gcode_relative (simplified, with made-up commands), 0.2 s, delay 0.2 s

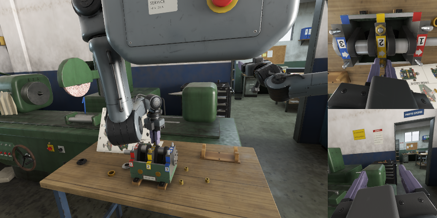R 535 -207 1333, 97 16 19, 14 -98 10, 80. L 351 237 971, 0 1 -100, 23 97 1, 16. Base. Camera -401 -48 1370, 92 28 -28, 28 -96 -5

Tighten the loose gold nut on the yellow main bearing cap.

T2 G91 G1 X0.1 Y-0.2 Z0.7 A-0.1 B-0.3 C-0.4 S31.2
